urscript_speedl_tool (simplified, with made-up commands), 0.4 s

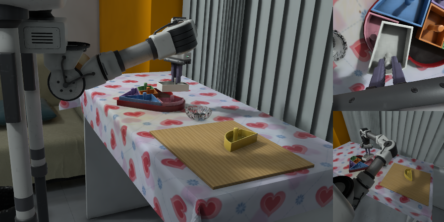R 56 342 1483, 0 100 -1, -74 0 67, 14. Base. Camera 456, 1 31 95, 100 -4 0

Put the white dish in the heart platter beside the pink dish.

speedl(in_tool([-0.015, 0.059, 0.050, 0.01, 0.01, 0.20]), a=5)
rq_move(238)
set_base([0.000, 0.000, 0.000])
